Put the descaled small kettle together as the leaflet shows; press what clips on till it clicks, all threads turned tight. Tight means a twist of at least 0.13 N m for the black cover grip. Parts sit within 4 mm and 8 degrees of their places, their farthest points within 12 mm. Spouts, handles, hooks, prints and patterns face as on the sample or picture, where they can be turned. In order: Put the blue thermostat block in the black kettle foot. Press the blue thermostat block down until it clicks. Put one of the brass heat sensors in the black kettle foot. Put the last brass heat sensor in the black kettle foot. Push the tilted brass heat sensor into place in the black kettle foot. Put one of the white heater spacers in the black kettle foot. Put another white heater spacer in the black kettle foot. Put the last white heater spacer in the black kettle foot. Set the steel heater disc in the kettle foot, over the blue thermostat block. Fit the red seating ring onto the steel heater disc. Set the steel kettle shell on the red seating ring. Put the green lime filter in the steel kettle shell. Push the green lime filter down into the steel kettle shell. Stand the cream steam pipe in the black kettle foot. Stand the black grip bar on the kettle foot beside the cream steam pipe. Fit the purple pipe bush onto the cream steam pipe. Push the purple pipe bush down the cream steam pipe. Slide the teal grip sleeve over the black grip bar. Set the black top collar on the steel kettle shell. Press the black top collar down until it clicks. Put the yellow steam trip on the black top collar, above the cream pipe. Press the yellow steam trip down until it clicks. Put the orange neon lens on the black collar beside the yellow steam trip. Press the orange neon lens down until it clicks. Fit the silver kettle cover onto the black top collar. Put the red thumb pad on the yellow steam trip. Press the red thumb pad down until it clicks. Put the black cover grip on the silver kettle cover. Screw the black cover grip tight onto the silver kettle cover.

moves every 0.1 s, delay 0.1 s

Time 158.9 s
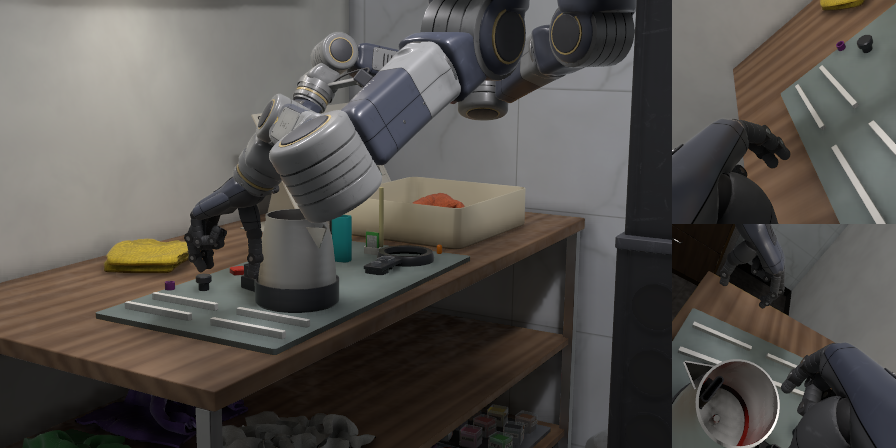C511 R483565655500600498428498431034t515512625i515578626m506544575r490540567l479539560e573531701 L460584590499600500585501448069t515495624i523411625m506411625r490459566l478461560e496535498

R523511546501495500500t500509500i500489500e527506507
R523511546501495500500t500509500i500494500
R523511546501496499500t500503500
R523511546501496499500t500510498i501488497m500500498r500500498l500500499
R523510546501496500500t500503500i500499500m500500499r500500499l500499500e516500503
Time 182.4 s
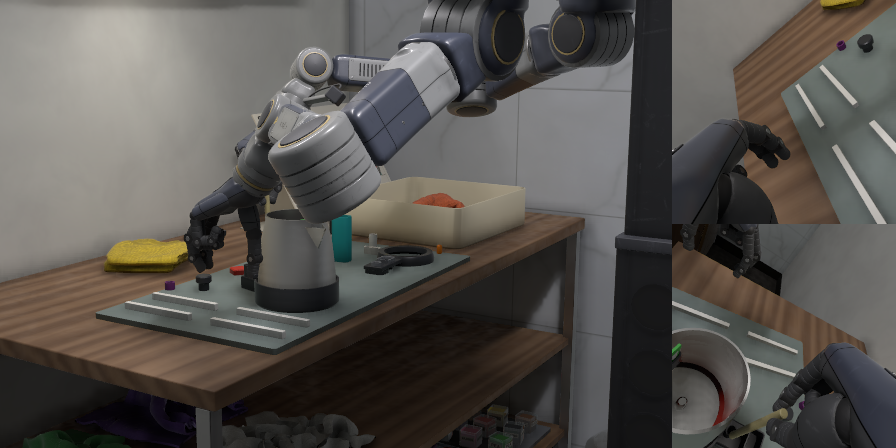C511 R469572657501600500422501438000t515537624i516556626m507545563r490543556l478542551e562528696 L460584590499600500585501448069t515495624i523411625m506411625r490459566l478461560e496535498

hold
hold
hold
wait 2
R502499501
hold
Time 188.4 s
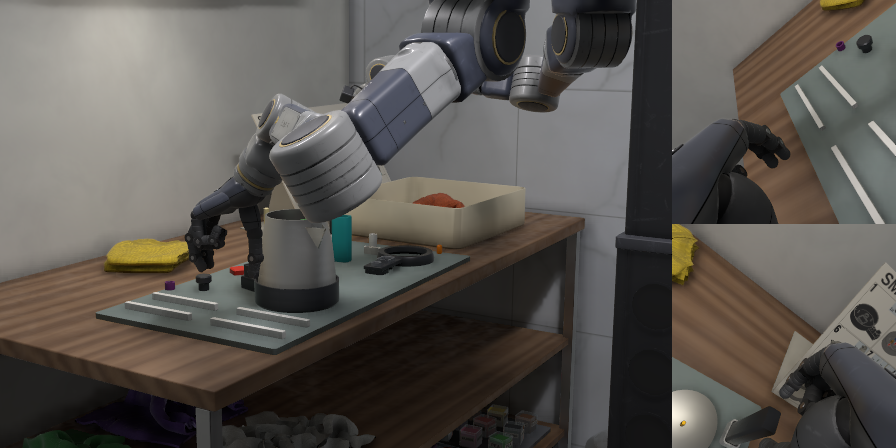C511 R500576754500600499419501559026t515518625i515575626m507544574r490540566l479539559e593527707 L460584590499600500585501448069t515495624i523411625m506411625r490459566l478461560e495536498

hold
R501499499
hold
R501502499t500503499i500496499
R501505499t501507499i501492499m500500499r500500499l500500499
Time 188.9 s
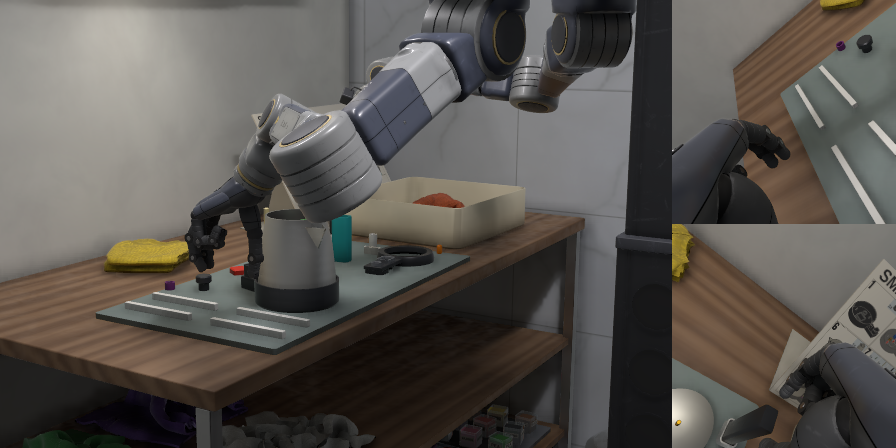C511 R500576754500600500419500559025t515519624i515574626m507544574r490540566l479539559e594527707 L460584590499600500585501448069t515495624i523411625m506411625r490459566l478461560e495535498

R501508499500499500500t500502500i500498500m500500501r500500501l500501500
R501510499500498500500t500505500i500495500m500500499r500500499l500500499
R501511499500498500500t499499500i499502500m500500501r500500501l500500501
R501510500500498500500t500499500
R500506500
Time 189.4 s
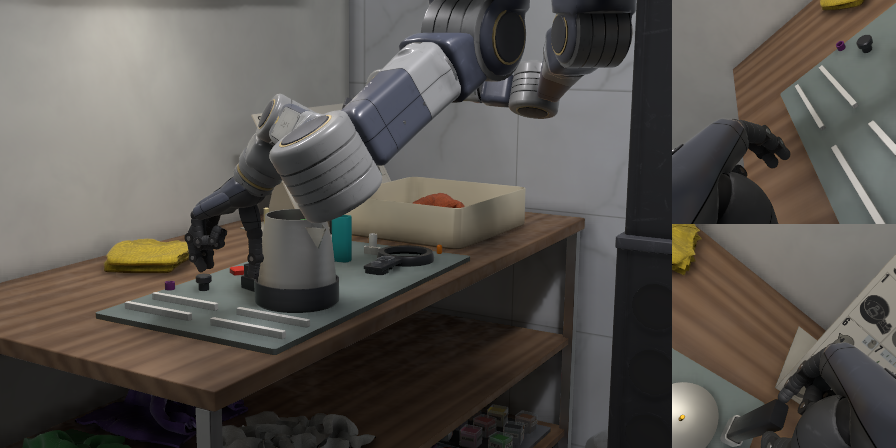C511 R501582754500600499417500556020t515523624i515571625m507544574r490540566l478539560e593530706 L460584590499600500585501448069t515495624i523411625m506411625r490459566l478461560e495536498

R501502499
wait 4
R500499499
hold
R500499498
hold
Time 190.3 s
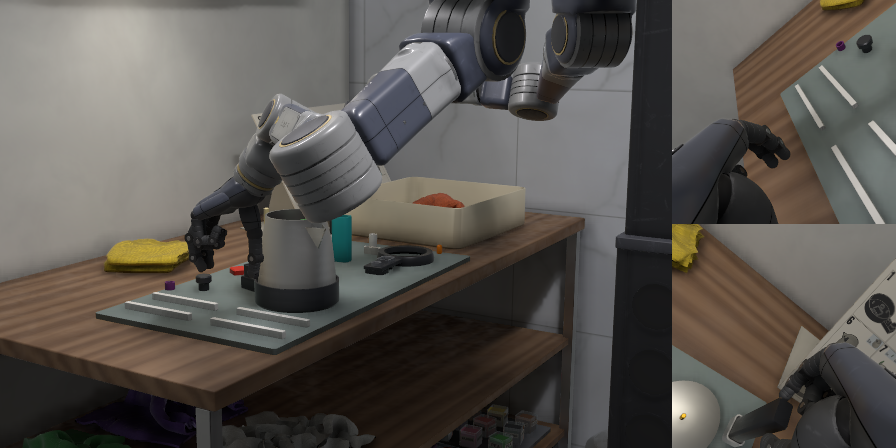C511 R500582754500600499417500556021t515522624i515572625m507544574r490540566l478539560e593530706 L460584590499600500585501448069t515495624i523411625m506411625r490459566l478461560e495536498

hold
hold
Rt500504500i500496500
hold
Rt500504500i500496500
Rt500504500i500496500
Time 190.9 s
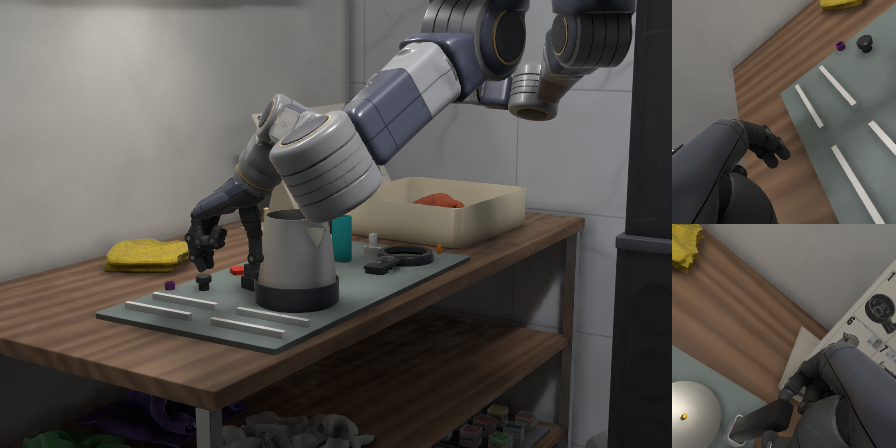C511 R500582754500600499417500556015t515526624i515568625m507544574r490540566l478539560e593530706 L460584590499600500585501448069t515495624i523411625m506411625r490459566l478461560e495536498

Ri500496500
Rt499503500i500495500
Rt500502499i501497499
Rt501510497i502490497m500500498r500500498l501500498
Rt502517495i503484495m500500497r500500497
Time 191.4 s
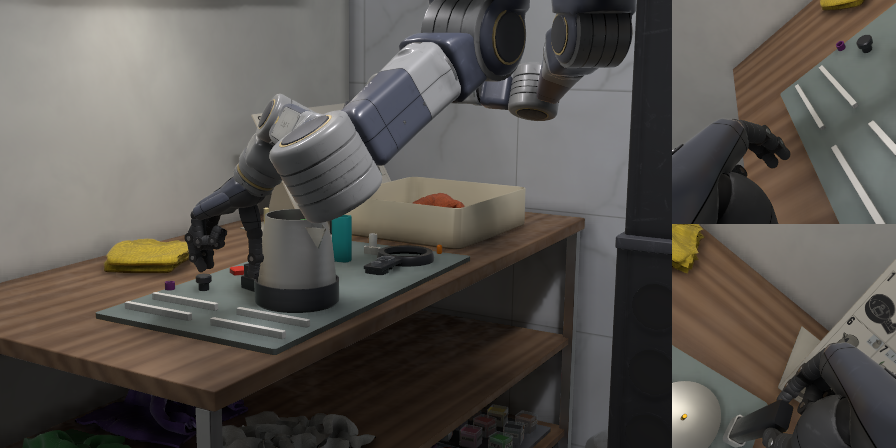C511 R500582754500600499417500556012t515528624i516565625m507544574r490540566l479539560e593530706 L460584590499600500585501448069t515495624i523411625m506411625r490459566l478461560e495536498

Rt502519494i502482494m500500497r500500497l501500497
R501495499i502482494m500500497r500500497
R501487499499500500500m500500497r500500497l501500497
R499477495499497500500m500500497r500500497e499488504
R496470486500491500500m500500497r500500497l500500498e500486505
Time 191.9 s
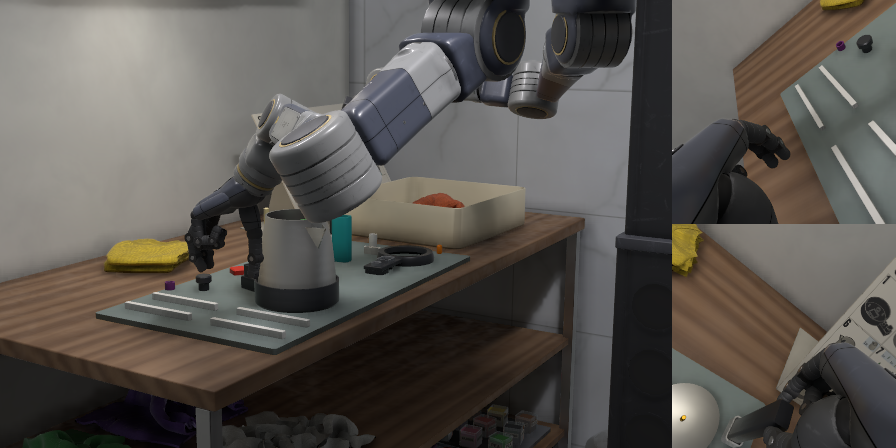C511 R500577753500600499416501555010t515529624i515564625m507544569r490540561l479539555e593528707 L460584590499600500585501448069t515495624i523411625m506411625r490459566l478461560e495535498

R491473473500486500500m500500497r500500497l500500498e499490503
R485485460500483500500e496498500
R482494453500481500500m500500497r500501498l500501498e493504498
R481497451500481500500e491504498
R481496450499481500500e488502498
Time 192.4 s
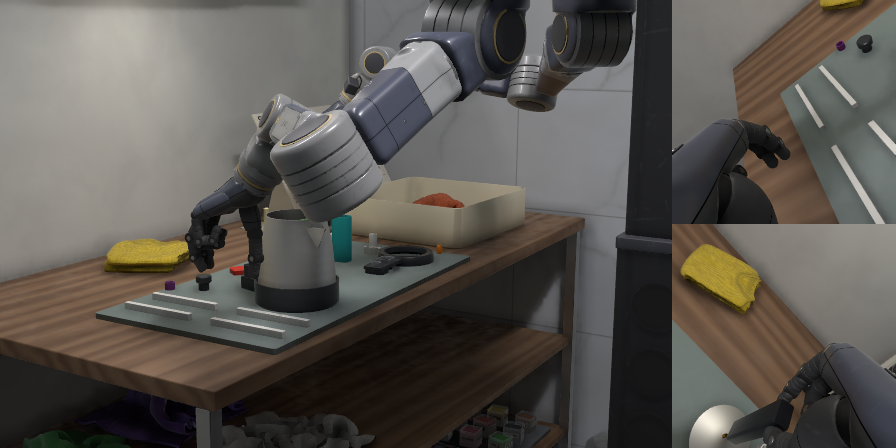C511 R492570732500600499403501526010t515529624i515564625m507544564r490541558l479540552e592527707 L460584590499600500585501448069t515495624i523411625m506411625r490459566l478461560e496535498

R481496450499481500500m500501498r499501499l500501499e485500498
R481496451500482500500
R482496451500482500500
R481496451499481500500r500501499l500501499
R481496451500481500500e476497495
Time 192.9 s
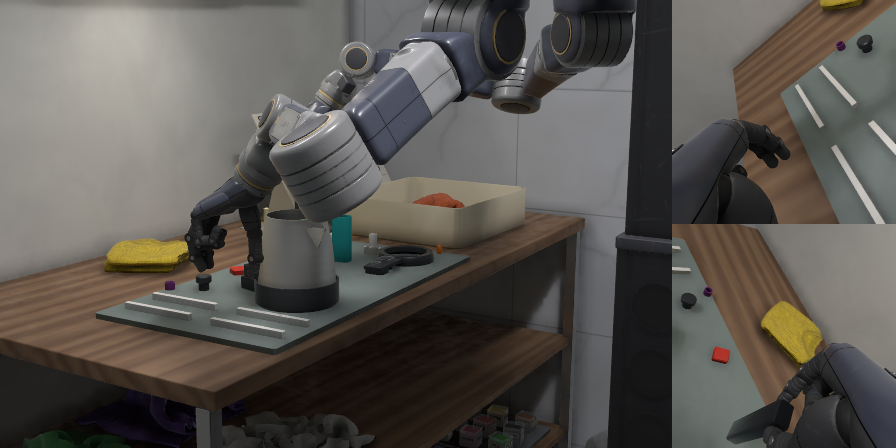C511 R481568705501600499401501490011t515529624i515564625m507545563r490542556l478541551e582528705 L460584590499600500585501448069t515495624i523411625m506411625r490459566l478461560e495535498

R482496451500481501500e475497494
R482495451500481501500e473498492
R482496452499482500500e470498489
R481496452499482500500e468497487
R482497452500482500500e468497485
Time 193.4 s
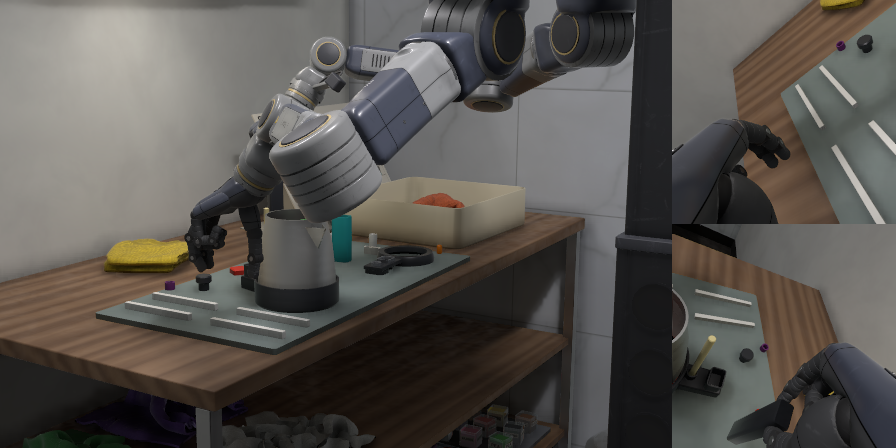C511 R470566679501600499410501456011t515529624i515564625m507545563r490542556l478542551e567526700 L460584590499600500585501448069t515495624i523411625m506411625r490459566l478461560e496535498

R483499454500482501500e469498483
R488504465500485501500
R495511482500490500500
R499512494499495500500
hold
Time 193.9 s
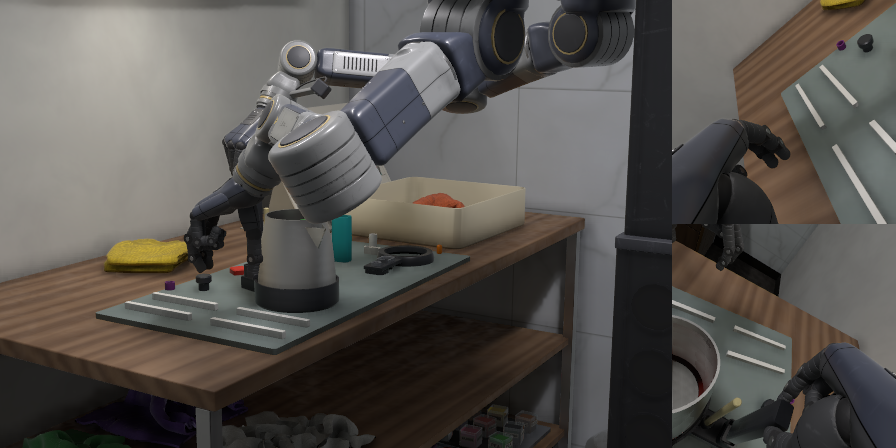C511 R464570663502600499423501436011t515529624i515564625m507545563r490542556l478542551e557527694 L460584590499600500585501448069t515495624i523411625m506411625r490459566l478461560e496535498

hold
hold
hold
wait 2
R502500501
hold
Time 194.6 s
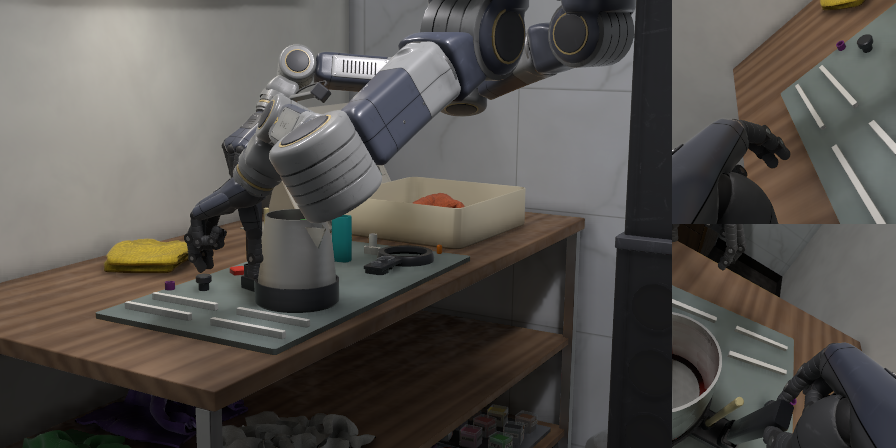C511 R464570664501600499423500436011t515529624i515564625m507545563r490542556l478542551e557527694 L460584590499600500585501448069t515495624i523411625m506411625r490459566l478461560e496535498

hold
hold
R502501500
R502504499501501501500
R502507500
R502508500
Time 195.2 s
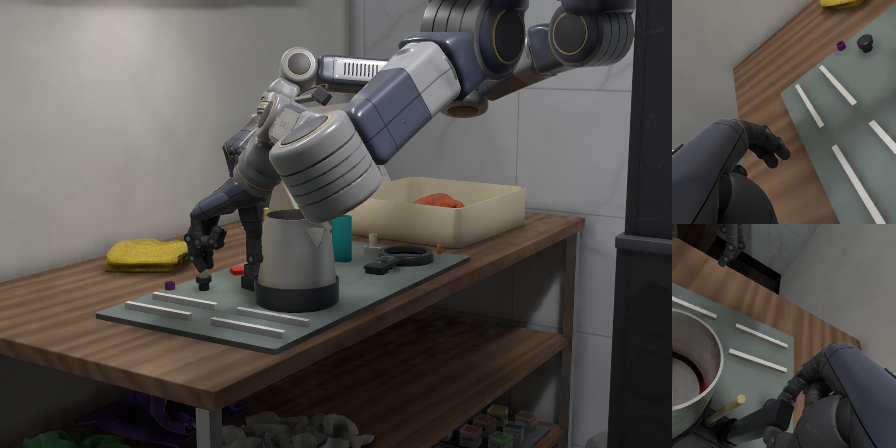C511 R464572664500600500423500437011t515529624i515564625m507545563r490542556l478542551e558528694 L460584590499600500585501448069t515495624i523411625m506411625r490459566l478461560e496535498

R501508500
R501508500
R501507500
R502506500
hold
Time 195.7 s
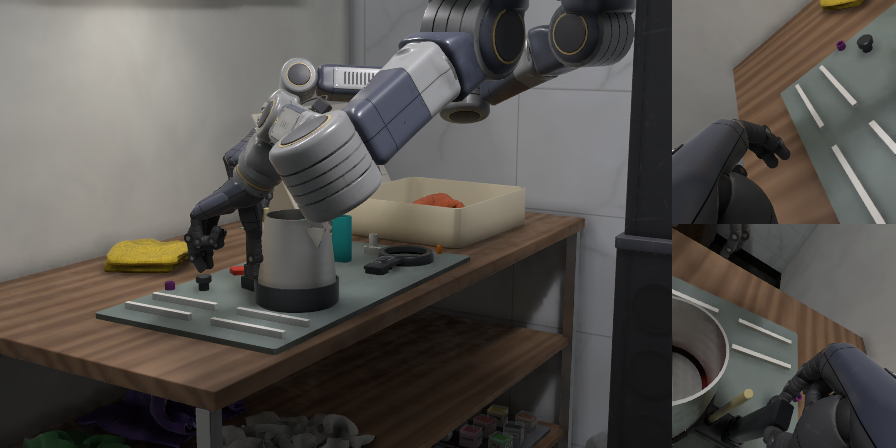C511 R464576664500600500423500437011t515529624i515564625m507545563r490542556l478542551e558530693 L460584590499600500585501448069t515495624i523411625m506411625r490459566l478461560e496535498

R502501500
hold
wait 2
Lt500502500i500497500m500499500
Lt500507501i499492501m500494501r500504511l501502505
Lt500513500i498488500m499488501r498489540l501499526
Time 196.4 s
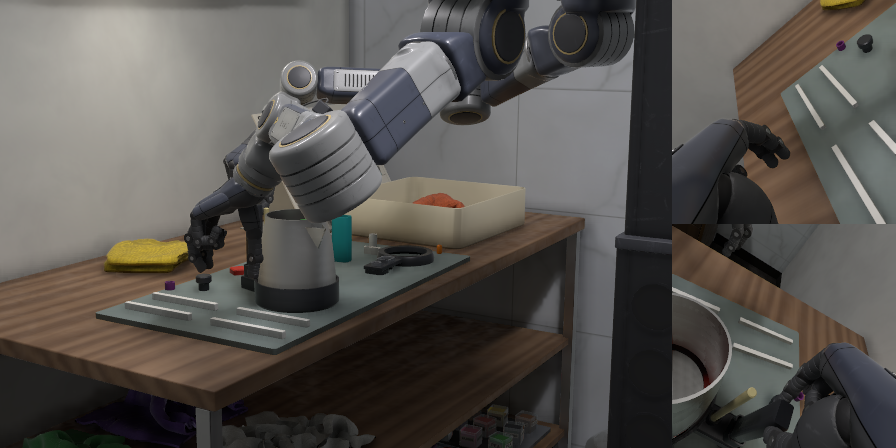C511 R464577664500600500423500437011t515529624i515564625m507545563r490542556l478542551e558531693 L460584590499600500585501448074t515498625i523407626m506409625r490461569l479461561e496535498

Lt500514498i498490499m498485500r497459553l497475546
Lt500510498i498492498m498489499r497432539l493446539
Li499495499m499494499r499445514l492443516
Lr501477500l496460496
Lr501492498l499482493
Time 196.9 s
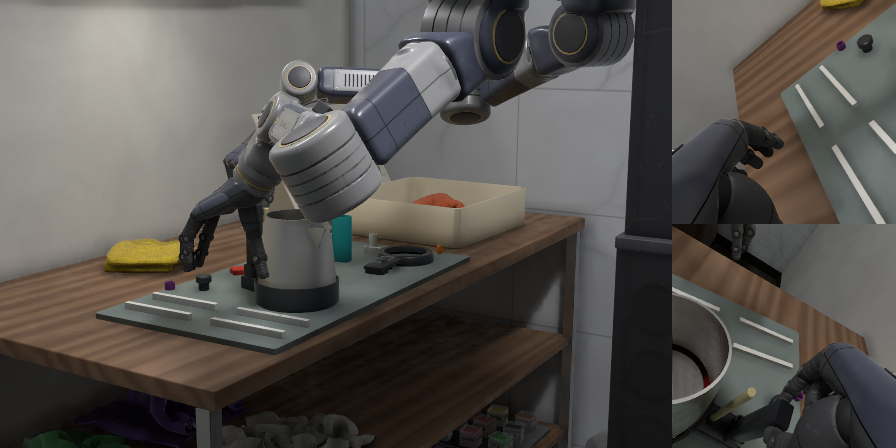C511 R464577664500600500423500437011t515529624i515564625m507545563r490542556l478542551e558531693 L460584590499600500585501448096t515512623i521394624m504394625r487397622l471403606e496535498

Rt502514496i502486496r500501500 L501500501t500496501i500504501m500504500r500502499l501513503
Rt501505499i501495499 L498501506500501500500t500488501i500511501m500512500r500510499l501506503
R501499500t500499500i500501500r500499500 L495503513500503501500t500484501i500511500m500512500l501504502
R501496500t500498500i500502500r500499500 L490506525500506501500t500487500i500508499m500512500r500512500l500505501
R501493500t500497500i500503500 L485508536500508500500t500488500i500508499m500512500r500513500l500516502
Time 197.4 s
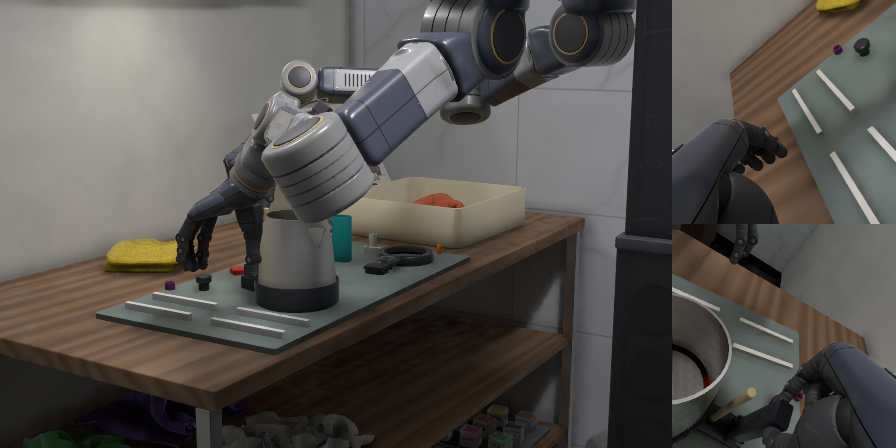C511 R464576664500600500423500437014t515527624i515567625m507545563r490542556l478542551e558530693 L457586596498600500583501444074t515497624i521408625m504407625r488408621l472408608e491536502

R502487501 L482509542500508500500t500487500i500512500m500512500r500513500l500516501e470499536
R503482502500501500500t500498500m500500501e500489505 L481510544500509500500t500487500i500512500m500512500r500512500l500511500
R507479508500506500500t500498500i500502500m500499505r500498503l500499501 L481509545500509500500t500489500i500512500m500512500r500510500
R511480514500513500500m500499506r500499506l501498505 L482509545500509501500t500498500i500502500m500501500r500503500l500498500
R515483518500517500500t500498500m499500506r500499505l500499504 L482509545501509501500t501485497i500509499m500504499r500503500l501500500
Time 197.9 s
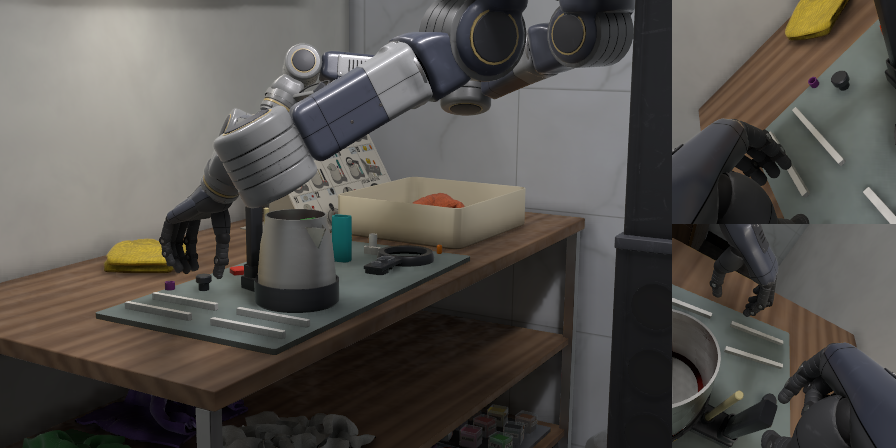C511 R466567667501600500417501445018t515524624i515570625m507544567r490540559l478541552e562526697 L446592620500600499572500431042t515481624i521424625m504424625r488426621l472425609e477535524

R516485520500518500500i500501500m499500506l501499506 L481509545501509500500t500500499i500502500m500501500l500501500
R516486521499519500500m500499505r500500502 L481510544501509500500t501486497i500509499m500507499l500502500e486493545
R515487521500519500500r500500502l501499504 L480510544500510501500t500504501i500500501m500502500e489491547
R515487521500519500500t500500501m500500502r500500502l500500502 L480510544500510501500t500494500i500504500m500502500e495496550
R515487521500519500500r500500502l500500501 L480509544501509501500t499507502i500498501e500498552
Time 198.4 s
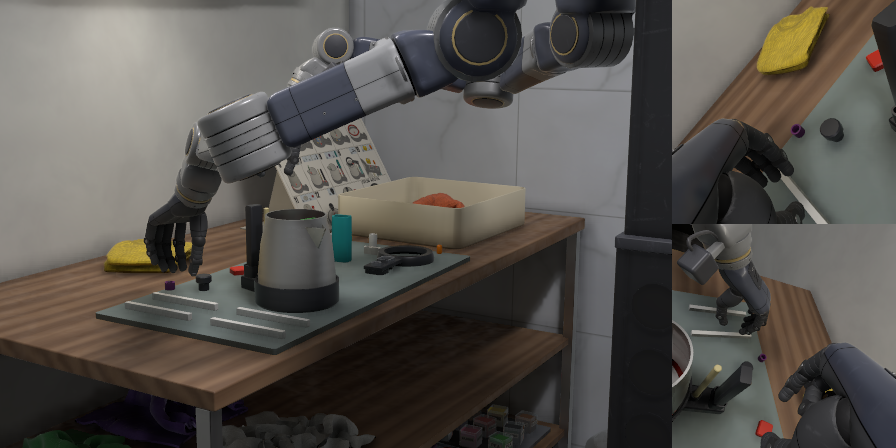C511 R474560679500600500403500477019t515523624i515571625m507543573r490540564l479539559e573524703 L435598645500600499558499419030t515473623i521430625m504428625r488427621l472425609e471532549

R516487520500519500500r500500502 L481510542501509501500i500498500e505499554
R516486520500518500500r500500502 L482509538501508501500e510501554
R515486520500518500500 L488509526501505501500e510501543
R514487518500517500500 L495509513500503501500e509503527
R511490513500513499500 L498505504e506503514
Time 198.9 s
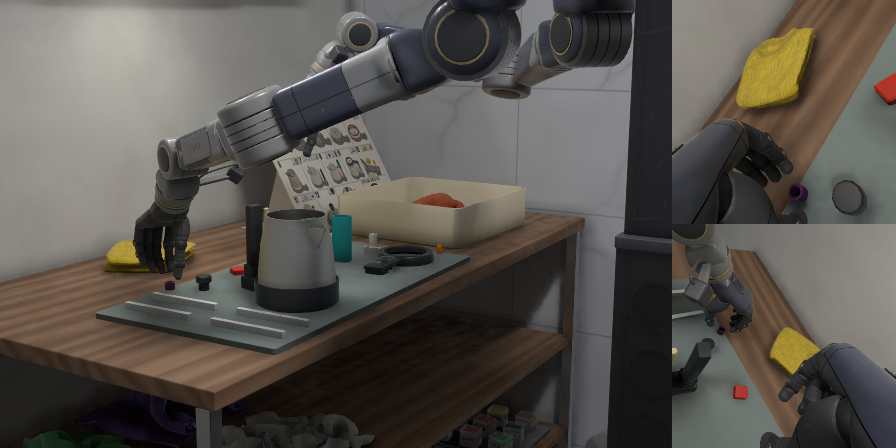C511 R482553690499600499401500512019t515523625i515571625m506544574r490540566l479539559e582520707 L428603663500600500548500412035t515478624i521428625m504428625r488427621l472425609e475533572

R507494507500508499500
R503497502500504500500 L500499498501500500500
hold
hold
hold
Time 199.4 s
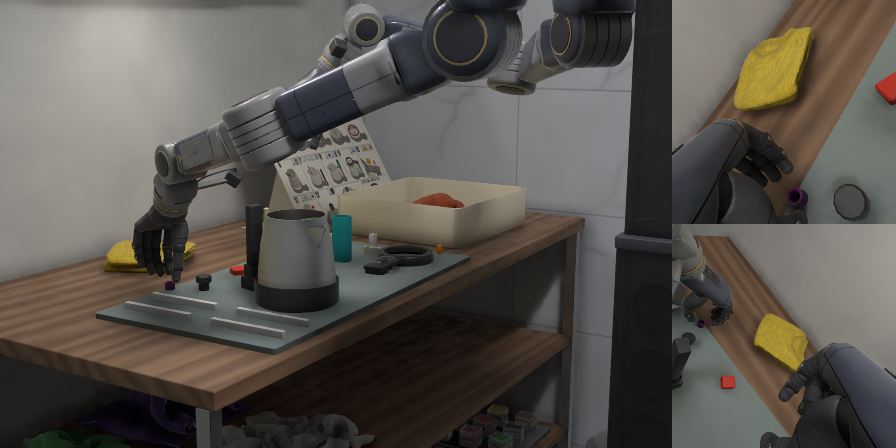C511 R484552692500600499402500520019t515523625i515571625m506544574r490540566l479539559e583519708 L427604663500600500548500412035t515478624i521428625m504428625r488427621l472425609e475533573

hold
hold
R500499498
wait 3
L501503498t500498500i500501500r500505500l500504500
L501507498t501488498i500506499m500502500
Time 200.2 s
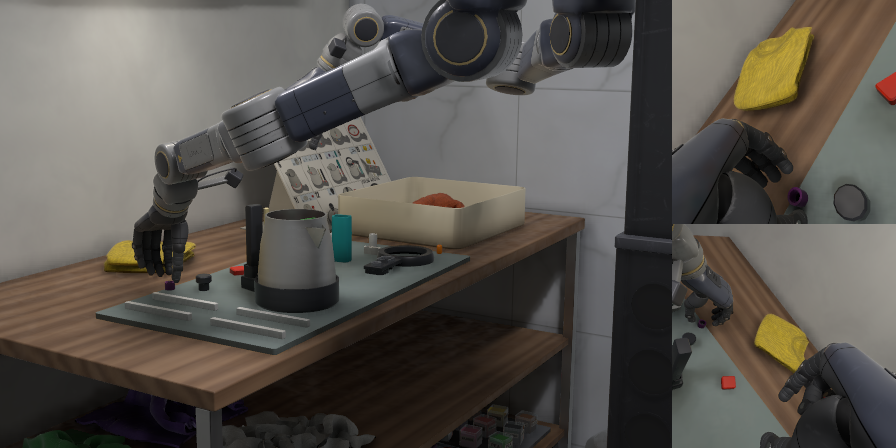C511 R483551692500600499402500520019t515523625i515571625m506544574r490540566l479539559e583519708 L427605663500600500548500412035t515478624i521428625m504428625r488428621l472426609e476533573

R501500498 L501509499t500496500i500504500r500502500
L501509499t501491498i500505499m500502500r500501500
Lt502480493i500511497m500506498l500501500
R501499499 Lt500499500i500501500m500501500
Re498497500 Lt499510503i500497502m500501501
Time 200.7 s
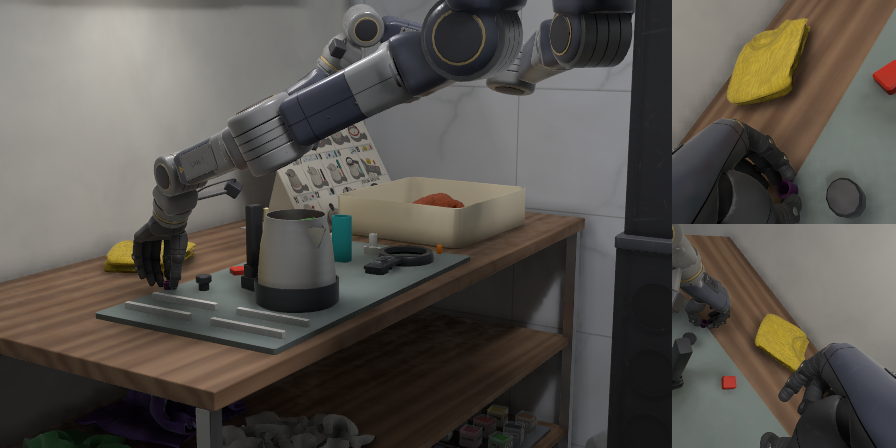C511 R483552692500600499402500520019t515523625i515571625m506544574r490540566l479539559e583519708 L427608663500600500548500412009t516460621i521438624m504433624r488432621l472430609e477535575

L501499498t498516504i500494502
Lt499508501
Lt500496500i500505500m500504500r500504500l500504500
Lm500505500l500505500
Li500506500m500505500r500505500l500505500
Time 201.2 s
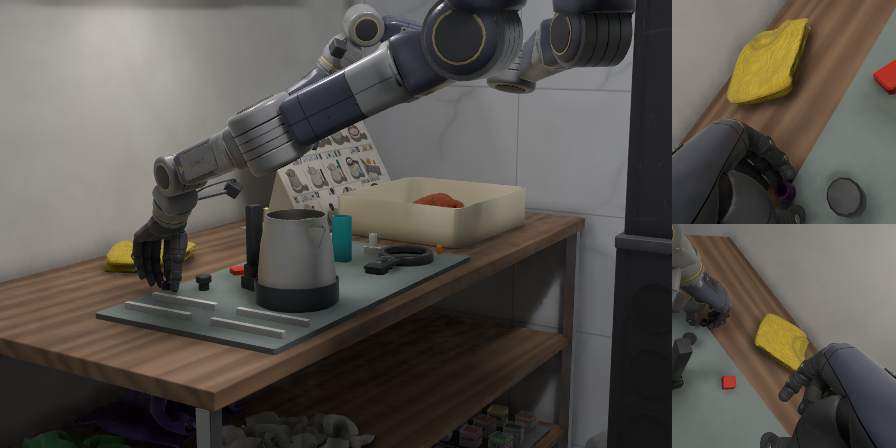C511 R483552692500600499402500520019t515523625i515571625m506544574r490540566l479539559e583518708 L427608663500600500548500412020t515471624i521437626m504436625r488435621l472433609e477535575

Lt500495500i500506500m500505500r500505500l501505500
Lt500496500i500501500m500505500r500505500l501505500
Lt500496500m500505500r500505500l500505500
Lt500499500i500505499m500501500r500507500l500507500
Lt500494498i500508498m500501499
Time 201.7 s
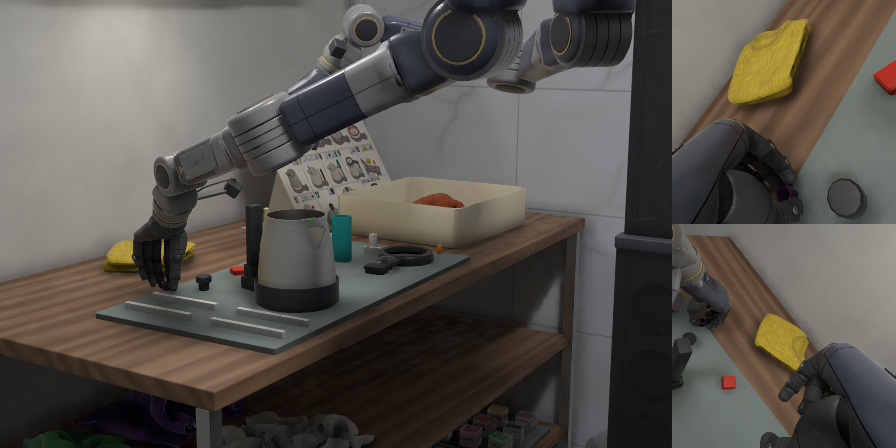C511 R483552692500600499402500520019t515523625i515571625m506544574r490540566l479539559e583518708 L427608663500600500548500412012t515467625i521440626m504440626r488443622l472441609e477535575

L502498499t501491497i500508498m500502498
L501493499500501500500t500495498i500502499
L500486499500504500500i500501499m500504498
L500479499500509500500t500495498i500502499
L501474499500514500500t500494498
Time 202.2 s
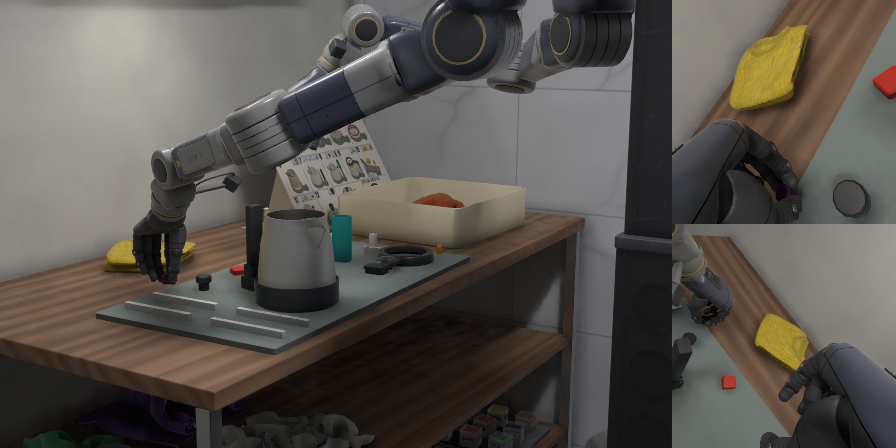C511 R483552692500600499402500520019t515523625i515571625m506544574r490540566l479539559e583518708 L427603663500600500541500409008t515465624i521444624m503440625r488446621l473445609e476533574

L501471499501517500500r500501500
L501470499501518500500
L502471498500518500500
L502471499499518500500
L504473498499518500500
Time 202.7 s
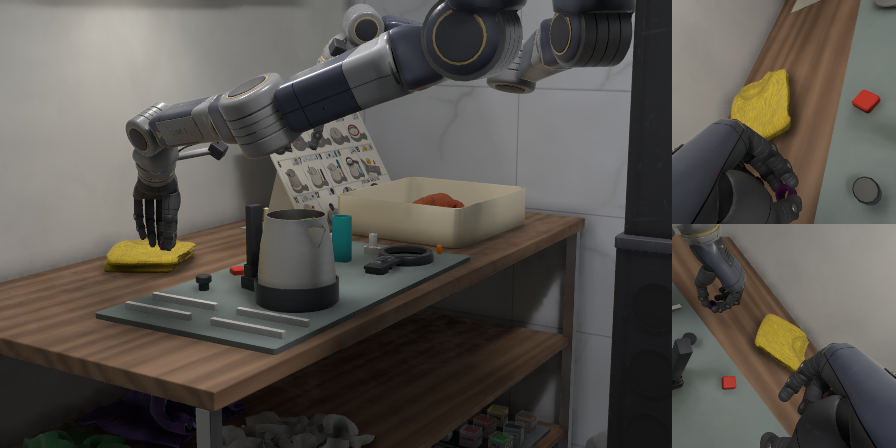C511 R483552692500600499402500520019t515523625i515571625m506544574r490540566l479539559e583518708 L427588663500600500509500400007t516464623i521444624m503440625r488447621l473445609e475527576

L507475498500518500500
L509477497500518499500
L511479497500518499500
L514481496500518500500
L517483495500518500500
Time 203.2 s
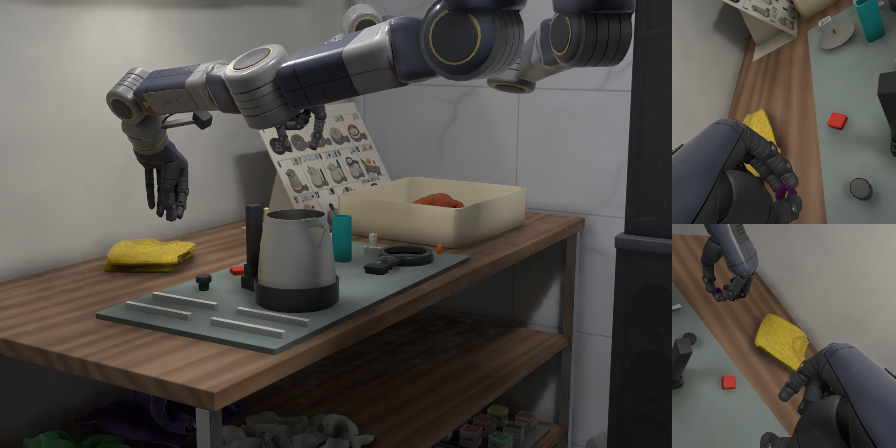C511 R483552692500600499402500520019t515523625i515571625m506544574r490540566l479539559e583518708 L431576662501600500475500403007t516464623i521444624m503440625r488447621l473445609e476519584

L520486494500518500500
L522489494500518500500t499495499m501505498
L524491493500518500500
L527493494500518500500e498499497
L528495493500518500500t499493498
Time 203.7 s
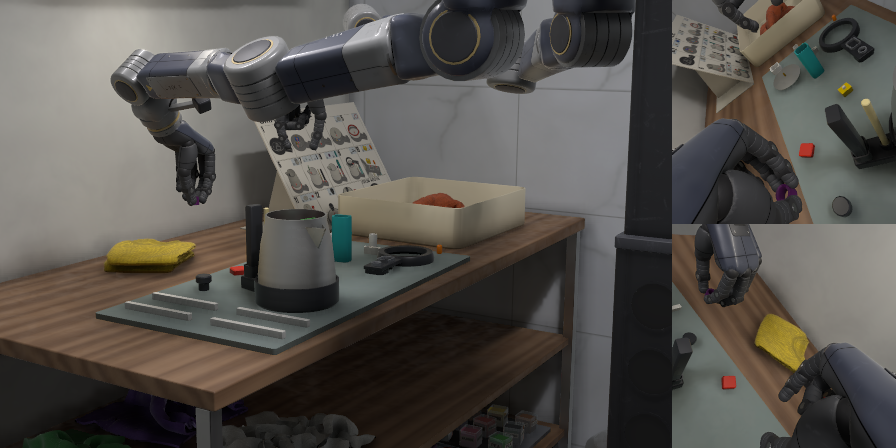C511 R483552692500600499402500520019t515523625i515571625m506544574r490540566l479539559e583518708 L442571661500600500443500418008t515465624i521445624m504440625r488447621l473445609e475517583

L529495493500518499500
L529495493500518499500
L529495494500518500500t500494498
L528495494500518500500m500506498
L528496494499518500500
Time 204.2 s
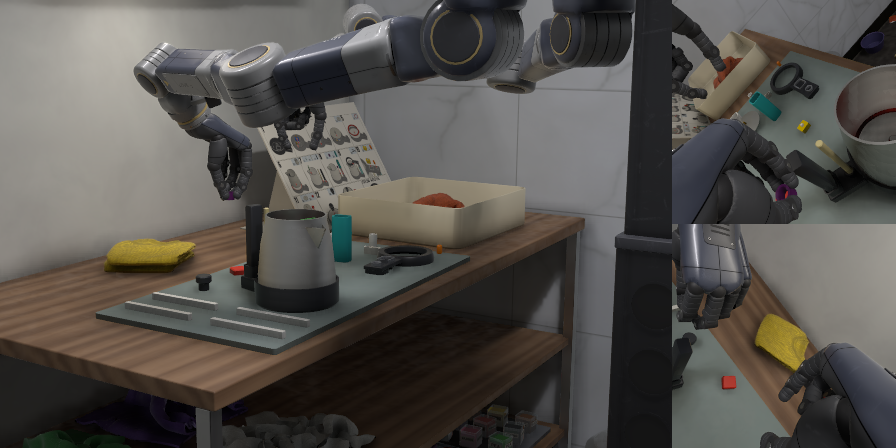C511 R483552692500600499402500520019t515523625i515571625m506544574r490540566l479539559e583518708 L457568658500600500419500442007t515465624i521445624m504440625r488447621l473445609e474520581

L528496494499517499500
L526496495500516499500
L520496496500513500500
L513497496500508500500
L506498497
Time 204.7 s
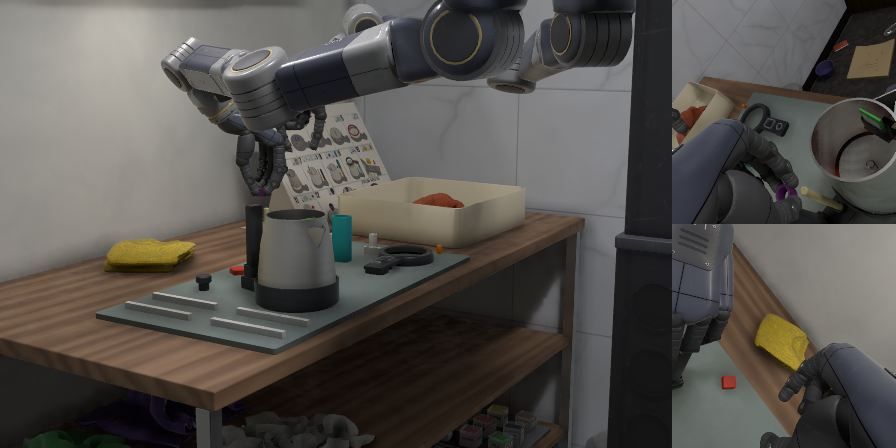C511 R483552692500600499402500520019t515523625i515571625m506544574r490540566l479539559e583518708 L469566656500600499406500465007t515465624i521445624m503440625r488447621l473445609e475521582

L502499498
hold
hold
L501501497502500499500e498498497
L502503495504500498500e497503491
L502505495504500499500
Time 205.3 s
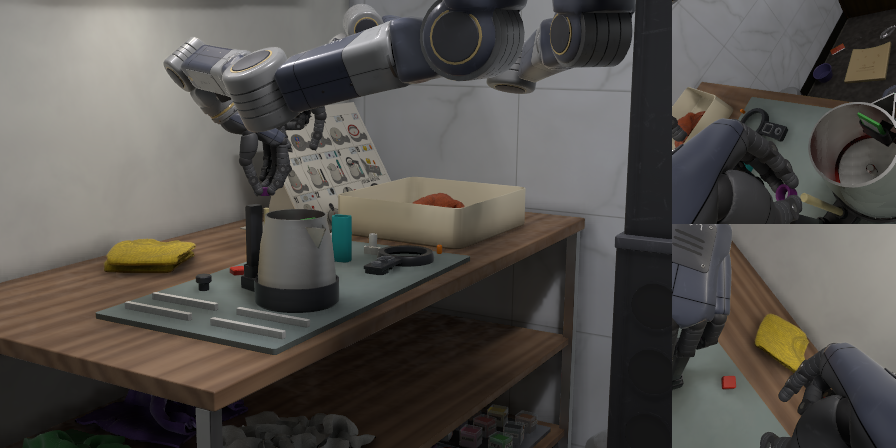C511 R483552692500600499402500520019t515523625i515571625m506544574r490540566l479539559e583518708 L469567656502600501406502465007t515465624i521445624m503440625r488447621l473445609e474521580

L501508497
L501509498501500500500
L501510499
L501511499
L501511498
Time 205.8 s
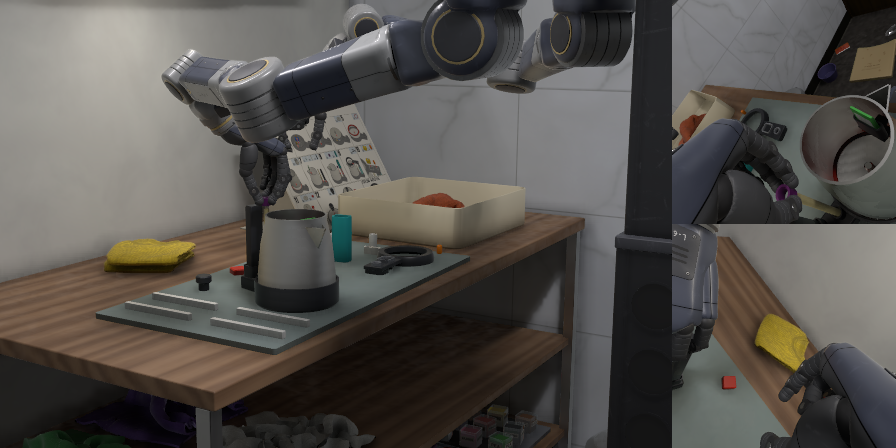C511 R483552692500600499402500520019t515523625i515571625m506544574r490540566l479539559e583518708 L470572655503600504406504465007t515465624i521445624m503440625r488447621l473445609e475525579

L501511498
L500511498t498496499i500502500m501505498l500501500
L501507499t498495499
L501502499t500498499i500500501m500499500
Lt501498500i500501500m500499501r500501500l500501500
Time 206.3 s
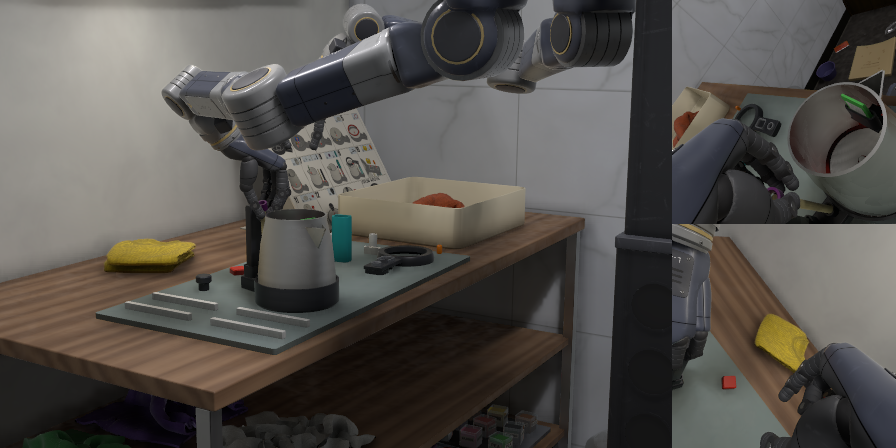C511 R483552692500600499402500520019t515523625i515571625m506544574r490540566l479539559e583518708 L470577655503600504406504465000t514460623i521447624m504444624r488447621l472446609e475527579

Lt501505502i500498501m500498502
Lt500501502i500503501m500503501r500502500l500501500
Lt500499501m500504500l500501500
Lt500500501i500501500m500500499r500496500l500498500
Lt500511500i500486499m500489500r500486500l500485500
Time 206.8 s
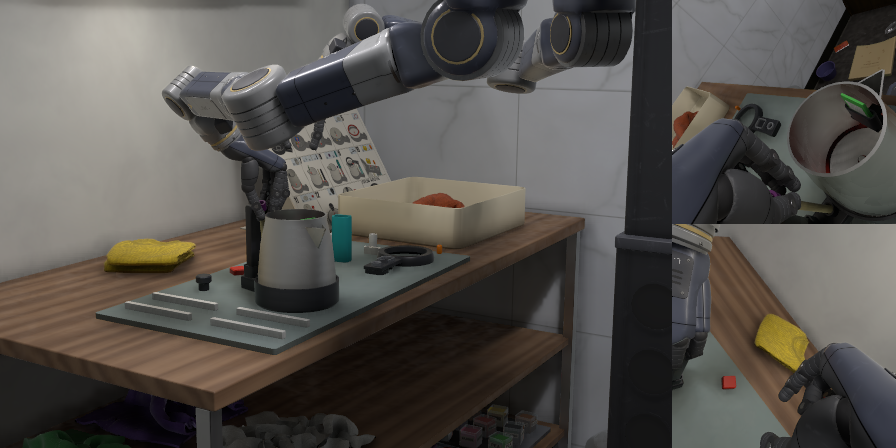C511 R483552692500600499402500520019t515523625i515571625m506544574r490540566l479539559e583518708 L469577655503600504406504465000t515461624i521449626m504445625r488448621l472446609e475527579

Lt500513500i500483500m500486500r500487500
Li500485500r500491500
Lt500505500i500493499r500493500l500494500
hold
hold
